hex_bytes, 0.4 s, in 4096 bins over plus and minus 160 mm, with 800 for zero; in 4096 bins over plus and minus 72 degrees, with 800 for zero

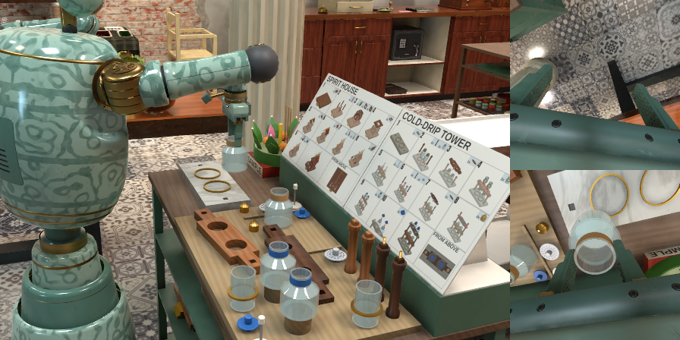R -46 568 1660, 1 100 0, -34 0 94, 49. L -556 488 1971, 0 100 0, -96 0 29, 110. Base. Camera 1520, 1 37 93, 100 -2 0

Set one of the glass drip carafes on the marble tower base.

946C538FE800800800967800800800800800800000800800800
